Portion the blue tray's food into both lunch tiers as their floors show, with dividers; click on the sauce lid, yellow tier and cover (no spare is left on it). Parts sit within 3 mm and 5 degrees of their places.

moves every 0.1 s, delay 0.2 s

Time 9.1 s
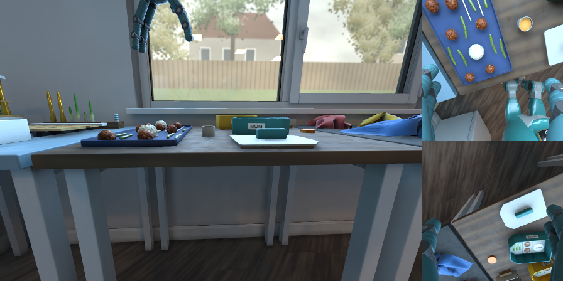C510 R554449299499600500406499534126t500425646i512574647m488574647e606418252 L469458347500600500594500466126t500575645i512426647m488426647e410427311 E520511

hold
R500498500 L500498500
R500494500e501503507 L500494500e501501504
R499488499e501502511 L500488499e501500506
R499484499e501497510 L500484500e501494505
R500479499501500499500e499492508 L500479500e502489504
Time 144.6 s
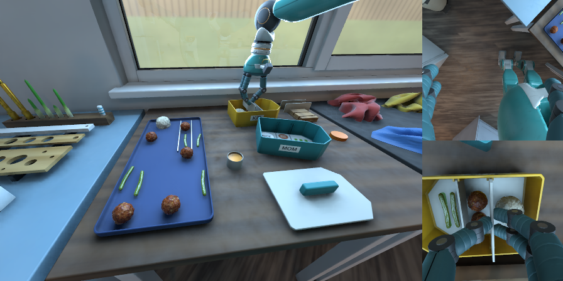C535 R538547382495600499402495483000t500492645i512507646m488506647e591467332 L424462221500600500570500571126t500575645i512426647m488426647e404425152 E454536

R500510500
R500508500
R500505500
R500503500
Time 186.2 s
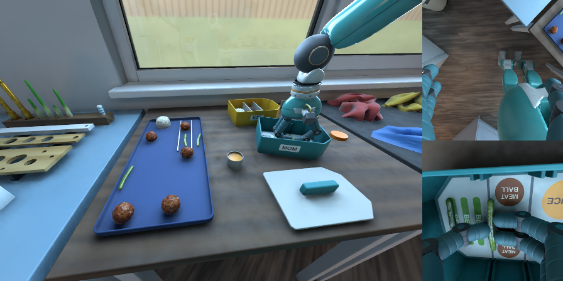C535 R563565340513599497403513521003t500489629i512509630m488509630e606455322 L424461221500600500570500571126t500575645i512426647m488426647e404424152 E454536

Rm500504500
Ri500502500
R500500500500500499500t500497500i500504500m500504500
R502497500498500491500t500494500i500507500m500506500
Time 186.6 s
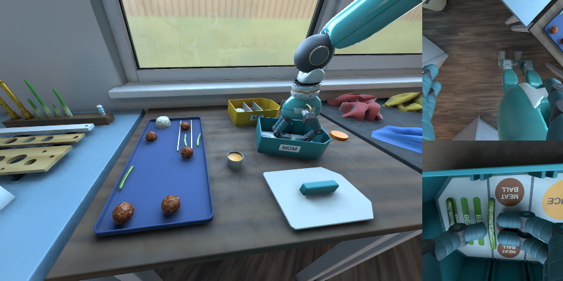C535 R563565340513599497403513521011t500485629i512513630m488513630e606455322 L424461221500600500570500571126t500575645i512426647m488426647e404424152 E454536

R504494500496499481500t500496500i500504500m500504500e488523511
R505492500495499477500t500490501i500510500m500510500e484528515 Le500499499
R506489500495500476500t500497500i500503500m500503500
R503481501496500476500t500490500i500510500m500510500
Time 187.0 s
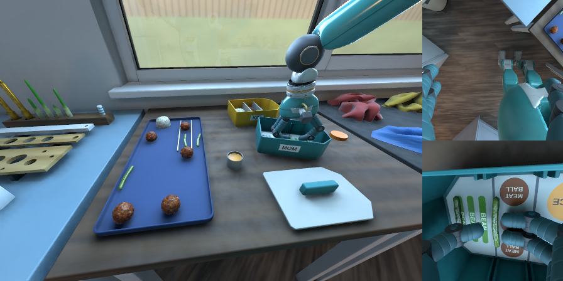C535 R564563340526596494406527520020t500481629i512518630m488518630e603459324 L424461221500600501570500571126t500575645i512426647m488426647e404425153 E454536

R501479500495500477500t500488503i500516508m500516508
R500485501497499486500t500484512i500518515m500518515
R501496500t500484515
R504501499500500499500t500489512i500509509m500509509
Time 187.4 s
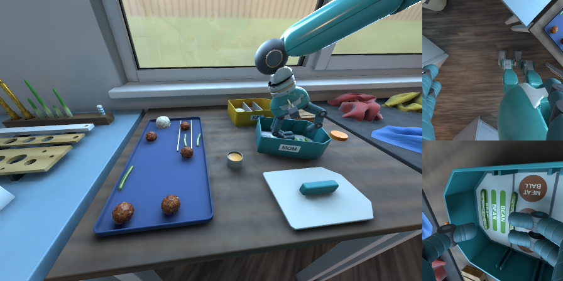C535 R567556340557581487421558517039t500471630i512528632m488528632e595470330 L424461221500600500570500571126t500575645i512426647m488426647e404424152 E454536

R506501498i500505504m500505504
R509500498
R511500497
R513500497t500499499
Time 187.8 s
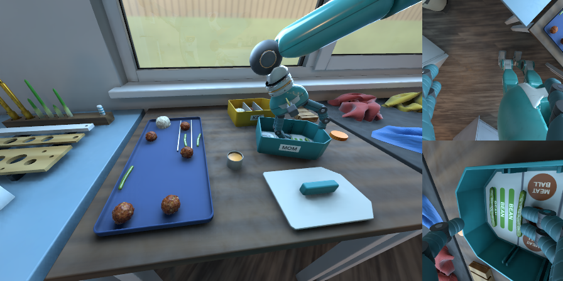C535 R568555339561578487423562516072t500455646i512544646m488544646e594471330 L424461221500600500570500571126t500575645i512426647m488426647e404424152 E454536

R512500497
R510499498
R507500499
hold
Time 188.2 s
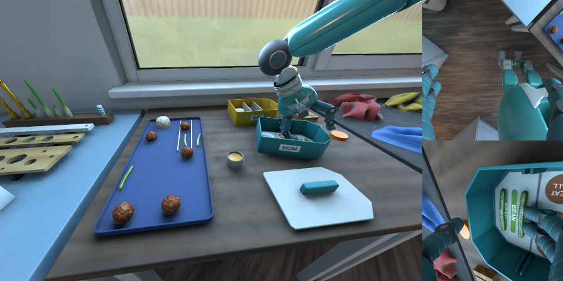C535 R573555338561578487423562516074t500454645i512545647m488545647e598468329 L424461221500600500570500571126t500575645i512426647m488426647e404424152 E454536

R501500500
hold
hold
R502500499
R503500499
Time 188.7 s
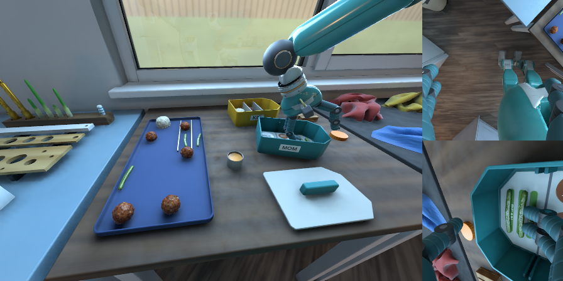C535 R575555338561578487423562516075t500454645i512545647m488545647e598466328 L424461221500600500570500571126t500575645i512426647m488426647e404424152 E454536

R503500499
R501500500
R498497501
R496494501
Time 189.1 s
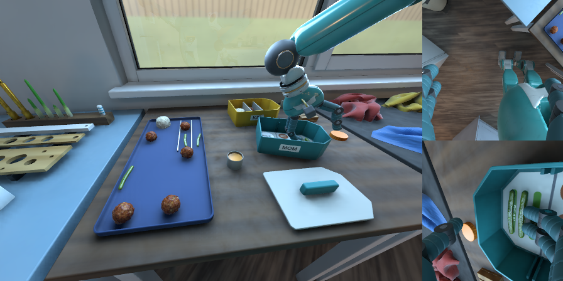C535 R576555337561578487423562516075t500454645i512545647m488545647e599466328 L424461221500600500570500571126t500575645i512426647m488426647e404424152 E454536

R497487500
R499479500
R500472500
R497470499t500496500i500504500m500504500
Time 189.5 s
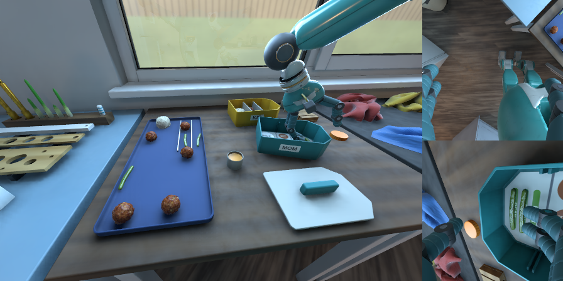C535 R575551338561578487423562516075t500454645i512545647m488545647e599464328 L424461221500600500570500571126t500575645i512426647m488426647e404424152 E454536

R483476496500499502500t500489500i500511500m500511500
R466484492501498505500
R453492488501498508500
R446497486502497509500
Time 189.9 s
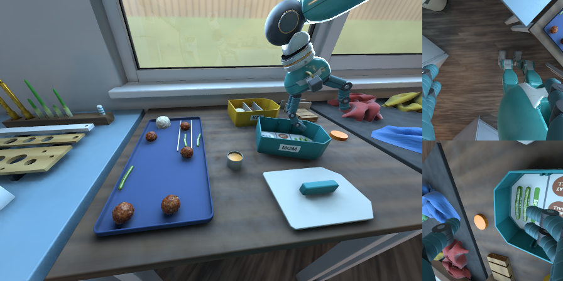C535 R570540337559580488422560516086t500448645i512551647m488551647e600458327 L424461221500600500570500571126t500575645i512426647m488426647e404424152 E454536

R443500485502497509500
R443500486501497508500
R444499486501497508500e464520514
R443499486501497509500e461511513
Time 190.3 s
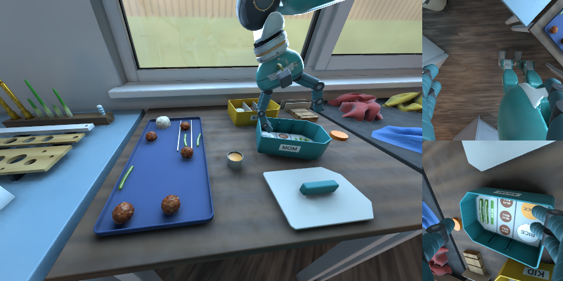C535 R546538331548587493414549514096t500443645i512556647m488556647e592466332 L424461221500600500570500571126t500575645i512426647m488426647e404424152 E454536

R443500486501497510500e459507511
R444502485501497509500e458507510
R444502486501497509500e458509507
R443503486501496510500
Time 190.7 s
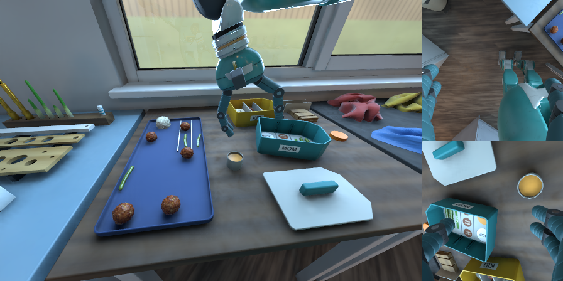C535 R521539324537593496408537510096t500443645i512556647m488556647e575474338 L424462221500600500570500571126t500575645i512426647m488426647e404424152 E454536

R443504486501496510500
R444505486501497509500
R444506485500497509500
R444507485500497510500
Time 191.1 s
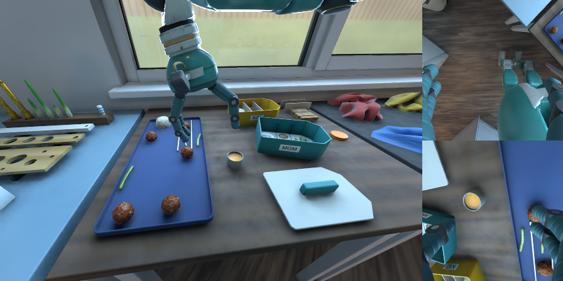C535 R496540318524597499403524506096t500443645i512556647m488556647e556479340 L424461221500600500570500571126t500575645i512426647m488426647e404424152 E454536

R447509487501497510500
R452512488501497509500
R467515492500498506500
R482517496500499504500
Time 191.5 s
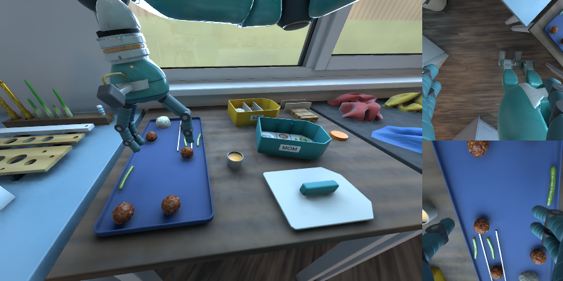C535 R472544312511599500401511502096t500443645i512556647m488556647e538485337 L424461221500600500570500571126t500575645i512426647m488426647e404424152 E454536

R494512498500499502500
hold
R500500500
hold
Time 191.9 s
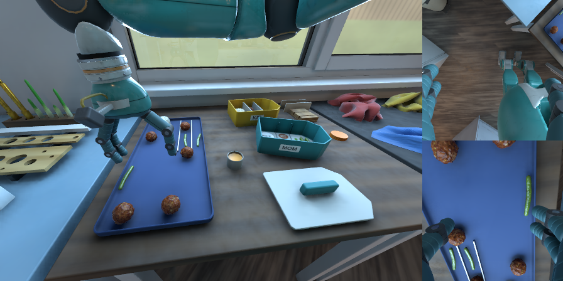C535 R464549311506600500400506500096t500443645i512556647m488556647e531489334 L424461221500600500570500571126t500575645i512426647m488426647e404424152 E454536

R500502500
R500510497
R500519495499499501500
R500521496
R500518499500499500500
